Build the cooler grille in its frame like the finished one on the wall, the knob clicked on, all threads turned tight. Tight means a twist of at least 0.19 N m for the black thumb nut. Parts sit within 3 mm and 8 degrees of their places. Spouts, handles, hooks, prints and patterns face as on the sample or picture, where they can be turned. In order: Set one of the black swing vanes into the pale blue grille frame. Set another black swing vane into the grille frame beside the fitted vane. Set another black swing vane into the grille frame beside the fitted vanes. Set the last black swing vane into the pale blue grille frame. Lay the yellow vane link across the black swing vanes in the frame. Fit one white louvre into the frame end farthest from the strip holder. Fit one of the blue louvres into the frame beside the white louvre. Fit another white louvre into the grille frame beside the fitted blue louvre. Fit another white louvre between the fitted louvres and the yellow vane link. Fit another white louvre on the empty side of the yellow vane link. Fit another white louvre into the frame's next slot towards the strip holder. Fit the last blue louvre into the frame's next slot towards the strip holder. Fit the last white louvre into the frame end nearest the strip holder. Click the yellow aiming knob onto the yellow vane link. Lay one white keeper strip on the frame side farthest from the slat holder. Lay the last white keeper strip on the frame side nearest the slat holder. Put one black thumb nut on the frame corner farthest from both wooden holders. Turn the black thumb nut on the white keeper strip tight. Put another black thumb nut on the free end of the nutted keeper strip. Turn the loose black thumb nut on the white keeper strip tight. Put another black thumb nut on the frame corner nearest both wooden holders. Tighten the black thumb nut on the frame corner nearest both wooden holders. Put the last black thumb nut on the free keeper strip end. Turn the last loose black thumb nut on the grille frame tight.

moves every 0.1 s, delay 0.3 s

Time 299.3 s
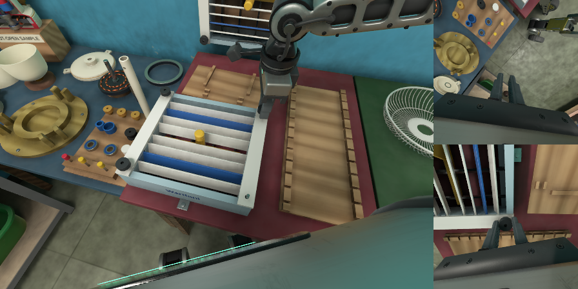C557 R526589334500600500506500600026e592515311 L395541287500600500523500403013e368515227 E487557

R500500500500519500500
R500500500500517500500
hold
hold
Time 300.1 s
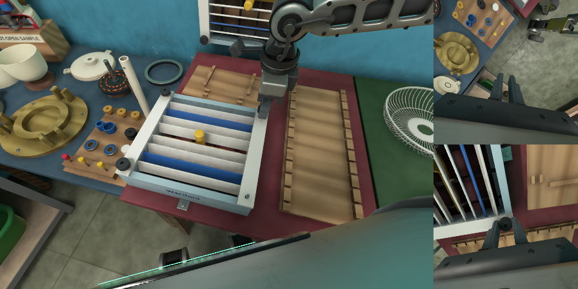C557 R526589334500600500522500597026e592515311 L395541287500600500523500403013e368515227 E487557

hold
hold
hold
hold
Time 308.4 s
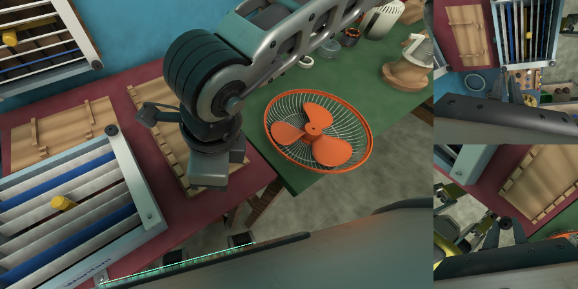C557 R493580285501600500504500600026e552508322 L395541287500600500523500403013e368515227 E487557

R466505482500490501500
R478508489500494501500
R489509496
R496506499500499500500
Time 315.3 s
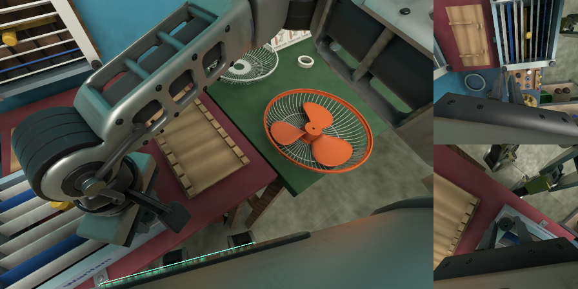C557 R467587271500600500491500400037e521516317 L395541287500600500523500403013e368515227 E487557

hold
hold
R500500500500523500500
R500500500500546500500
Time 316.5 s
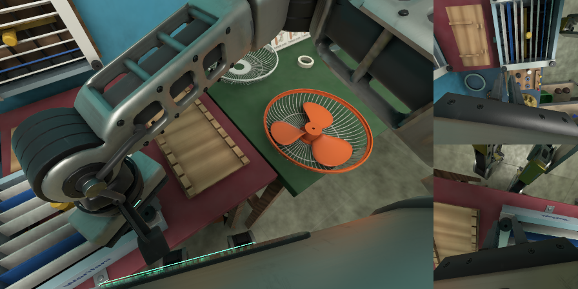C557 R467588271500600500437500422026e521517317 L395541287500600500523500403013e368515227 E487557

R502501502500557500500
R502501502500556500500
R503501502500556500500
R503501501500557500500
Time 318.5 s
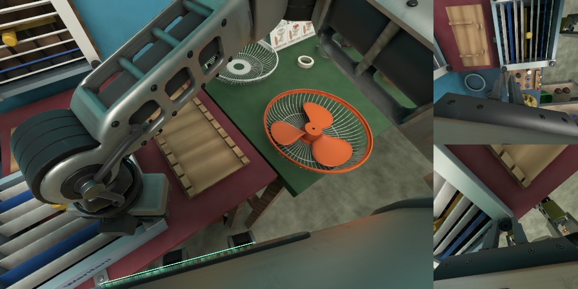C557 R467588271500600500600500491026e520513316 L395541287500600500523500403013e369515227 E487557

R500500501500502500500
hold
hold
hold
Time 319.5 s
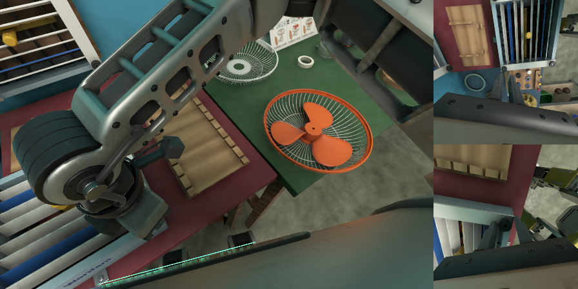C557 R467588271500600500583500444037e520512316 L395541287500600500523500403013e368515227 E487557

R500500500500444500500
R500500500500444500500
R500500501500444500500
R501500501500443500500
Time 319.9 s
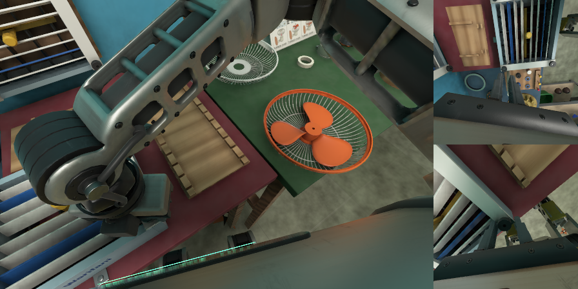C557 R467588271500600500599500513037e520513316 L395541287500600500523500403013e368515227 E487557

R501500500500443500500
R500500500500444500500
R500500501500444500500
R500500501500444500500
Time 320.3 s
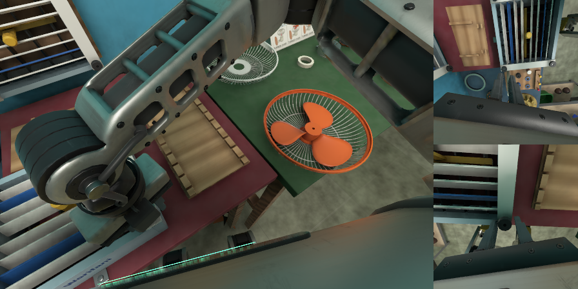C557 R468588271500600500558500582037e520514317 L395541287500600500523500403013e368515227 E487557

R500500501500443500500
R500500500500443500500
R500500500500444500500
R499500500500444500500
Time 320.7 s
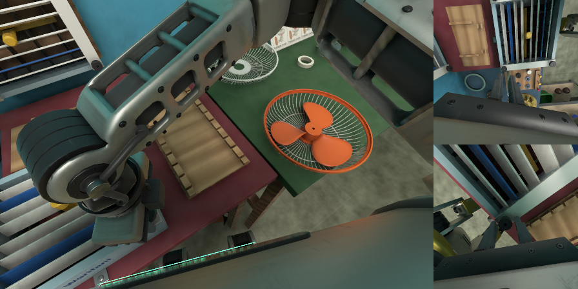C557 R468588271500600500479500598037e521515317 L395541287500600500523500403013e368515227 E487557

R499500501500444500500
R499500501500444500500
R499500500500443500500
R499500500500443500500e500498500
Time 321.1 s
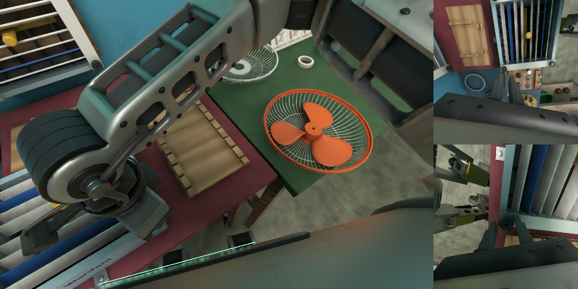C557 R468588272500600500414500551037e521516317 L395541287500600500523500403013e368515227 E487557

R500500500500444500500
R500500500500444500500
R499500499500444500500
R499500500500443500500
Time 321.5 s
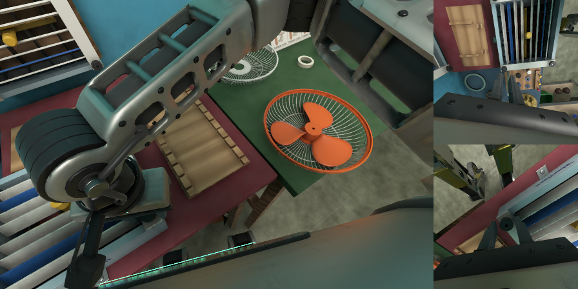C557 R467588272500600500404500472037e521516317 L395541287500600500523500403013e368515227 E487557

R500500499500443500500
R500500499500444500500
R500500499500444500500
R500500500500447500463
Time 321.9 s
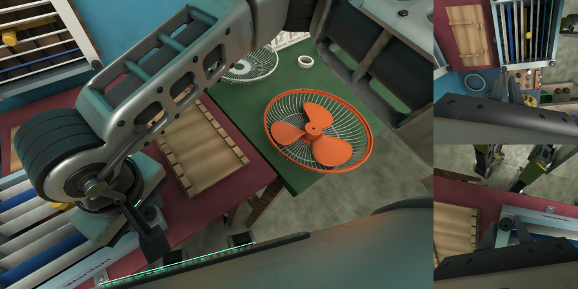C557 R467588272500600500455500411037e521517317 L395541287500600500523500403013e368515227 E487557

R500500500500466500500
hold
hold
hold
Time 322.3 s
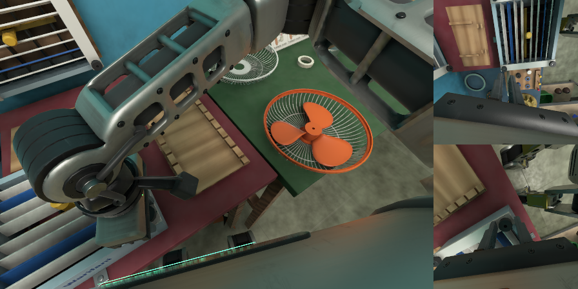C557 R467588271500600500533500406035e521517317 L395541287500600500523500403013e368515227 E487557

hold
hold
R500500500500523500500
R500500500500545500500
R500500500500555500500
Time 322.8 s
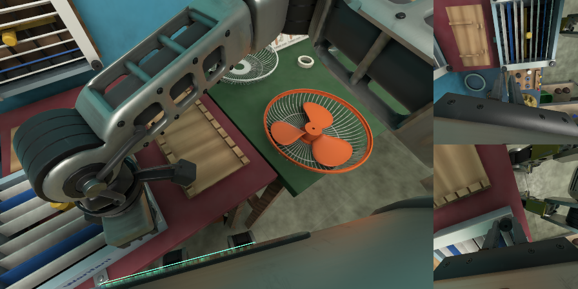C557 R467588271500600500543500410026e521517317 L395541287500600500523500403013e368515227 E487557

R500500501500556500500
R500500501500557500500e498496498
R500500501500557500500
R500500502500556500500
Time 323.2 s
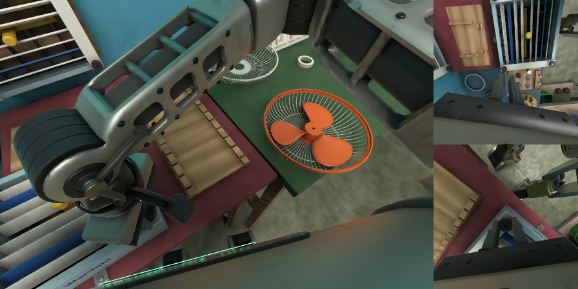C557 R467588271500600500483500401026e521517317 L395541287500600500523500403013e368515227 E487557

R501500502500556500500
R501500502500557499500
R501500502500557499500
R502500502500557499500
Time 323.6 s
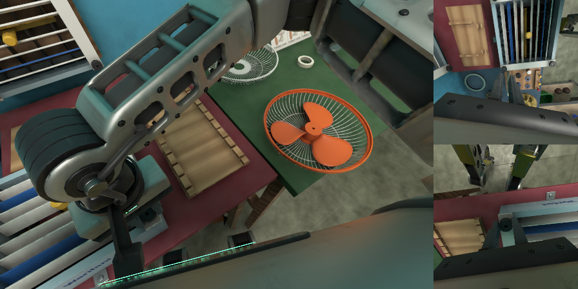C557 R467588271499600500416499445026e521516317 L395541287500600500523500403013e368515227 E487557

R502500502500556499500
R503500502500556499500
R503500502500557499500
R503500501499557499500
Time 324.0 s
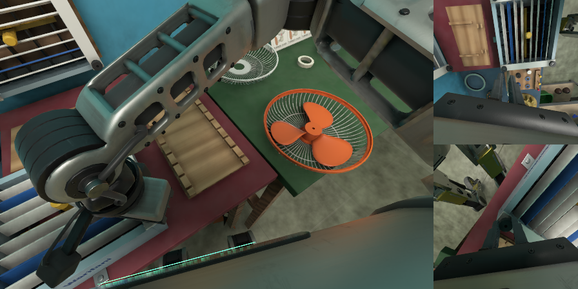C557 R467588271499600500403499524026e521516317 L395541287500600500523500403013e369515227 E487557

R503500501499556499500e501496500
R504500501499556499500
R504500500499557499500
R504500500499557499500
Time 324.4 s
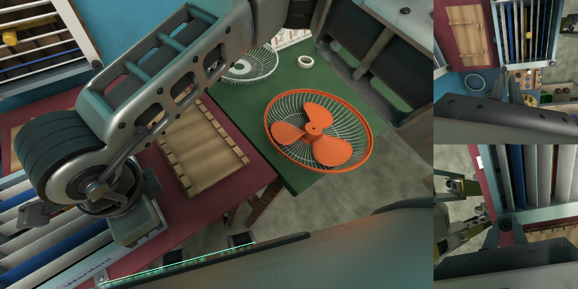C557 R467588271499600501452499588026e521516317 L395541287500600500523500403013e369515227 E487557

R504500499499556500500
R503500499499556500500
R503500499498556500500
R503500498499556500500
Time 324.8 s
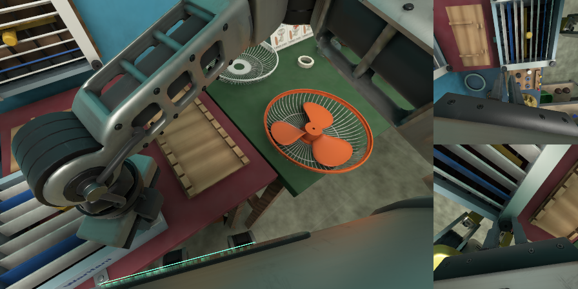C557 R467588271500600501532499595026e520514316 L395541287500600500523500403013e369515227 E487557

R503500498499556501500
R502500498499557501500
R502500498499557501500
R501500498499556501500
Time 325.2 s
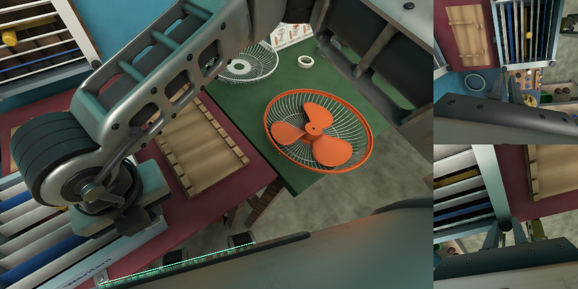C557 R467588271501600501591499542026e520514316 L395541287500600500523500403013e369515227 E487557

R501501498500552501511e501495500
R501500498500534501500
hold
hold
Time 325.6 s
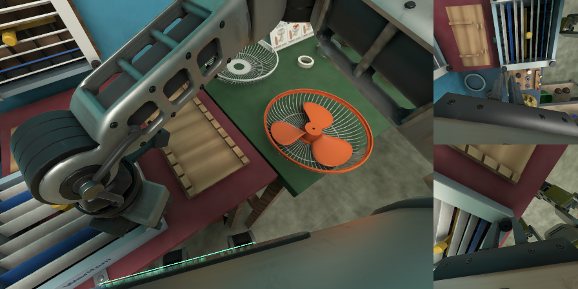C557 R467588271501600500593499462026e519513316 L395541287500600500523500403013e369515227 E487557

R500500501500500501500
hold
hold
hold
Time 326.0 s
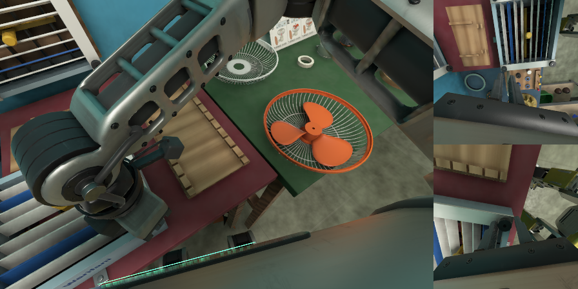C557 R467588271500600500583500444037e519512316 L395541287500600500523500403013e368515227 E487557

hold
R500500499500477500500
R500500499500454500500
R500500500500444500500
R501500500500444500500
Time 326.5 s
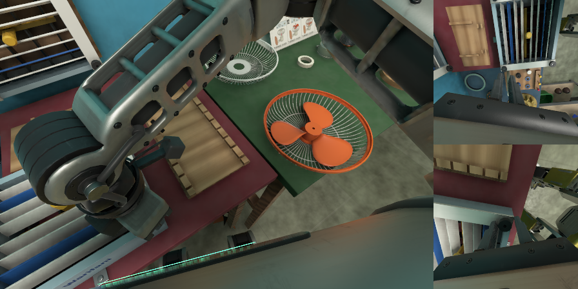C557 R467588271500600500585500447037e520512316 L395541287500600500523500403013e368515227 E487557

R501500500500444500500
R501500500500444500500
R500500501500444500500
R500500500500443500500
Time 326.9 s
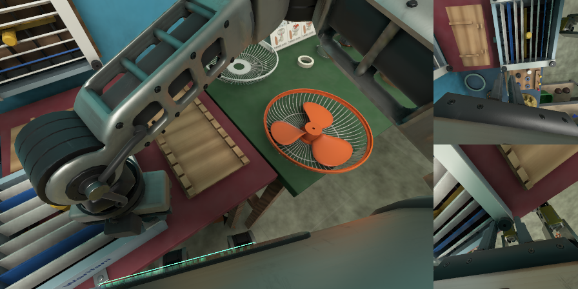C557 R467588271500600500597500524037e520513316 L395541287500600500523500403013e368515227 E487557

R500500500500443500500
R501500501500444500500
R500500501500444500500
R500500501500443500500
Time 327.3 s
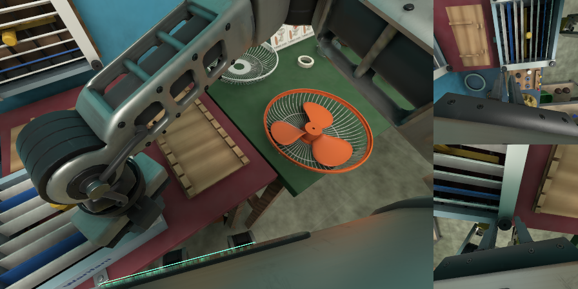C557 R468588271500600500548500587037e520515317 L395541287500600500523500403013e368515227 E487557

R500500501500443500500
R500500501500444500500
R500500500500444500500e500498500
R499500500500444500500
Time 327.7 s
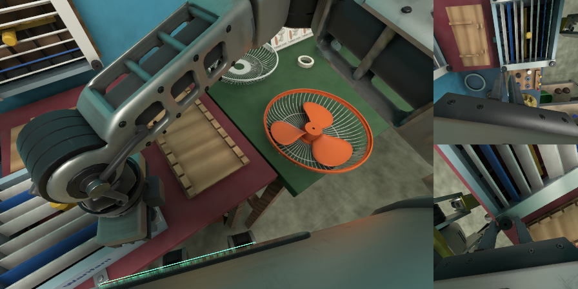C557 R468588272500600500469500595037e521515317 L395541287500600500523500403013e368515227 E487557

R499500500500444500500
R499501500500444500500
R499500500500443500500
R499500500500443500500
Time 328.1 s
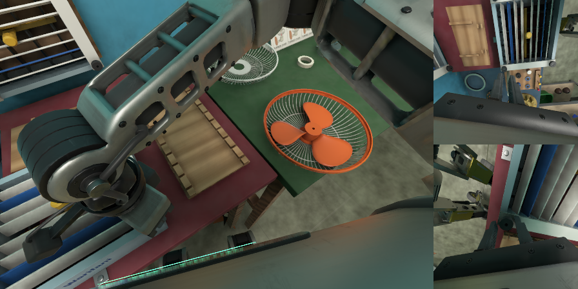C557 R467588272500600500409500542037e521515317 L395541287500600500523500403013e368515227 E487557

R500500500500444500500
R500500500500444500500
R499500500500443500500
R499500500500443500500
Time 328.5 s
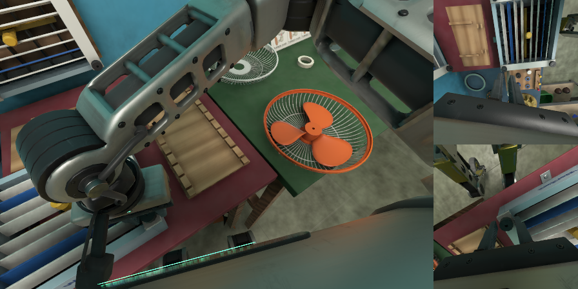C557 R467588272500600500408500462037e521516317 L395541287500600500523500403013e368515227 E487557

R500500499500444500500
R500500499500444500500
R500500499500444500500
R500500500500447500463
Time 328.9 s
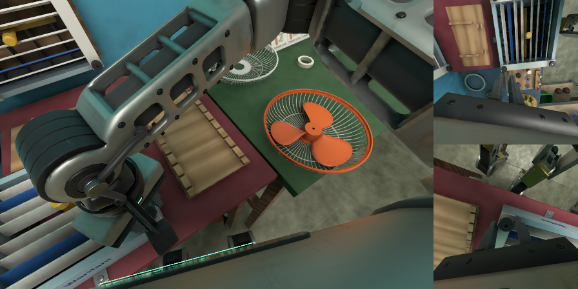C557 R467588272500600500465500406037e521517317 L395541287500600500523500403013e368515227 E487557

R500500500500466500500
hold
hold
hold
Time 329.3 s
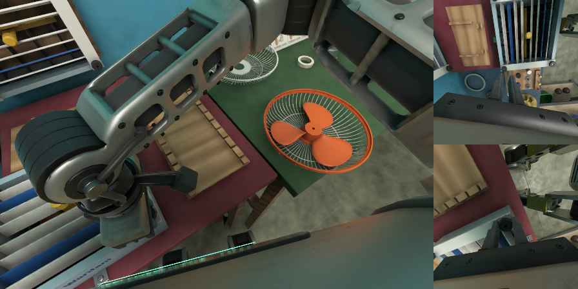C557 R467588271500600500540500408026e521518317 L395541287500600500523500403013e368515227 E487557

R500500500500523500500
R500500500500546500500
R500500500500555500500e499496499
R500500501500556500500
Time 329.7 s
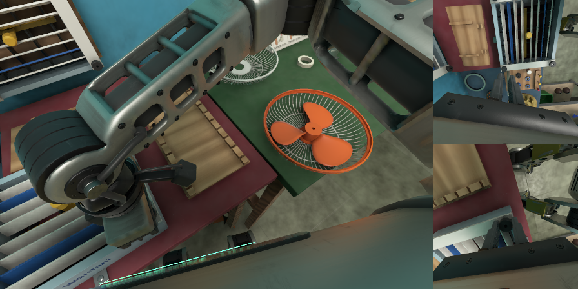C557 R467588271500600500541500409026e521518317 L395541287500600500523500403013e368515227 E487557

R500500501500556500500
R501500501500557500500
R501500501500557500500
R501500502500556500500
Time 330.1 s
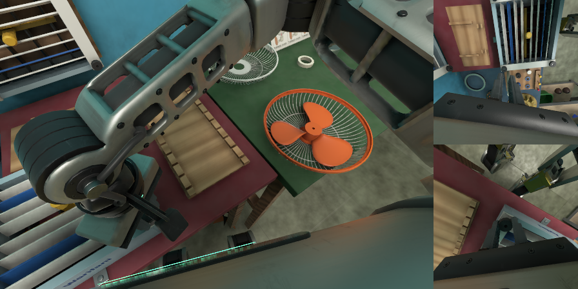C557 R467588271500600500463500407026e520517317 L395541287500600500523500403013e368515227 E487557

R501500502500556500500
R502500502500557500500
R502500502500557500500
R502500502500556500500
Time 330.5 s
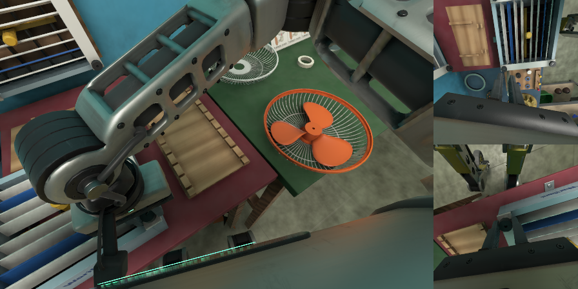C557 R467588271500600500407500463026e520517317 L395541287500600500523500403013e369515227 E487557

R503500502500556500500e503496501
R503500501500557500500
R503500501500557500500
R503500501500556500500
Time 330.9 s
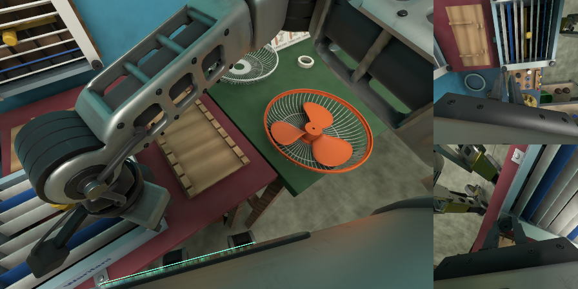C557 R467588271500600500410500543026e520516317 L395541287500600500523500403013e369515227 E487557

R503500501500556500500
R503500500500557500500
R503500500500557500500
R503500500500556500500
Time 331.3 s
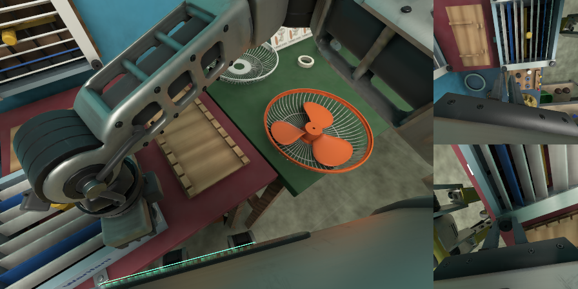C557 R467588271500600500470500595026e520515317 L395541287500600500523500403013e369515227 E487557

R503500499500556500500
R503500499500557500500
R503500499500556500500
R502500499500556500500
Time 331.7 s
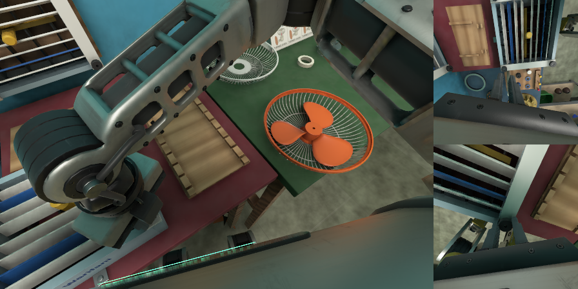C557 R467588271500600500550500587026e520515317 L395541287500600500523500403013e369515227 E487557

R502501499500556500500
R502501499500556500500e499495499
R501501499500556500500
R501501499500553500511
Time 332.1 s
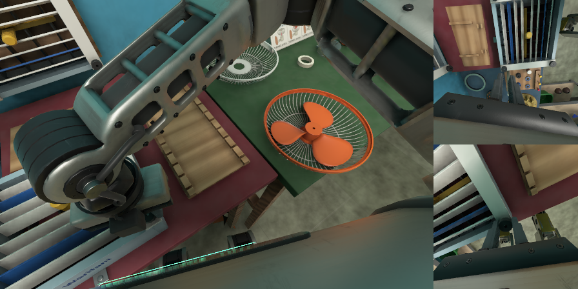C557 R467588271500600500597500522026e520514316 L395541287500600500523500403013e369515227 E487557

R501501499500534500500
R500500499500513500500
hold
hold
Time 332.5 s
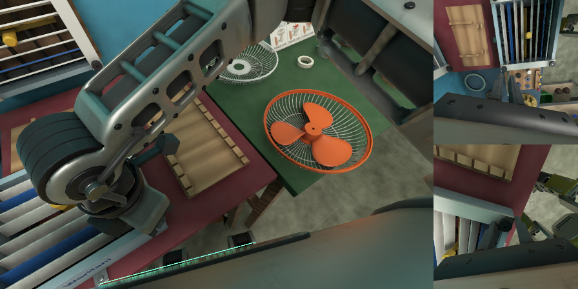C557 R467589271500600500586500449037e520513316 L395541287500600500523500403013e368515227 E487557

hold
R501500500500477500500
R501500500500454500500
R501500500500445500500
R501500500500444500500
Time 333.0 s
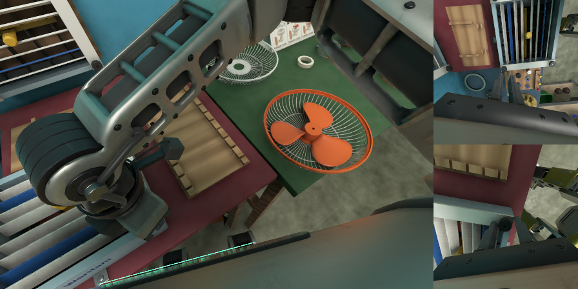C557 R467589271500600500583500445037e520513316 L395541287500600500523500403013e368515227 E487557

R500500500500444500500
R500500500500444500500
R500500500500443501500
R501500500500443500500
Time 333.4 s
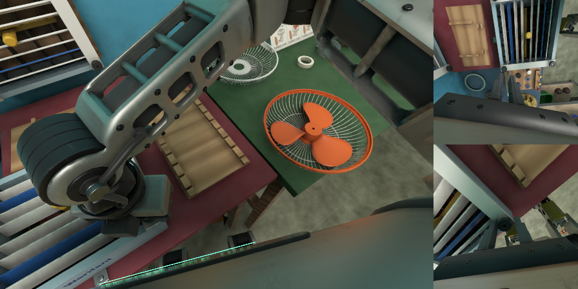C557 R467589271500600500599500514037e520514316 L395541287500600500523500403013e368515227 E487557

R501500501500444500500
R500500501500444500500
R500500501500443500500
R500500501500443500500
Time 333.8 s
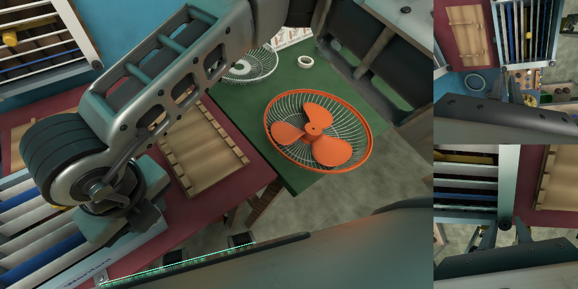C557 R468589271500600500557500582037e520515317 L395541287500600500523500403013e368515227 E487557

R500500501500444500500
R500500501500444500500
R499500500500444500500
R499500500500444500500
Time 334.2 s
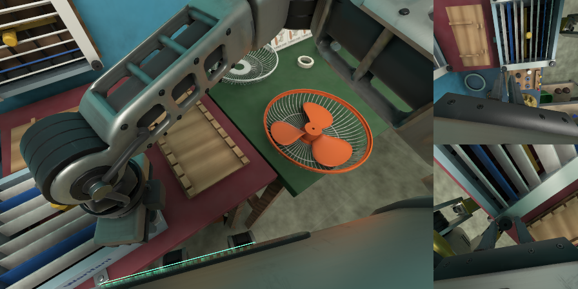C557 R468589272500600500478500598037e521516317 L395541287500600500523500403013e368515227 E487557

R499500500500443500500
R500500501500443500500
R500500500500444500500
R499500500500444500500
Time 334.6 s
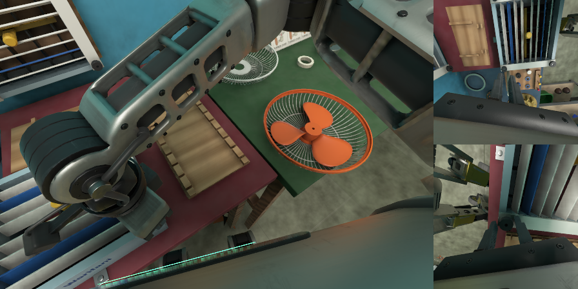C557 R467589272500600500414500551037e521517317 L395541287500600500523500403013e368515227 E487557

R499500500500444500500
R499500500500444500500
R500500499500443500500
R500500499500443500500
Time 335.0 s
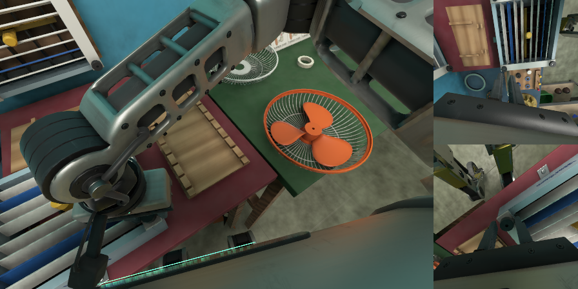C557 R467589272500600500404500472037e521517317 L395541287500600500523500403013e368515227 E487557

R500500499500444500500
R500500499500444500500
R500500499500443500500
R500500500500447500463
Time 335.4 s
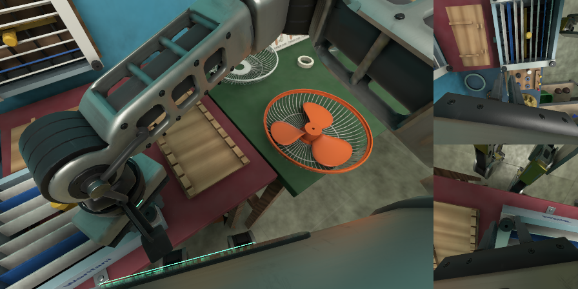C557 R467589272500600500456500410037e521518317 L395541287500600500523500403013e368515227 E487557

R500500500501467500500
R500500499500488500500
R500500499500498500500
hold
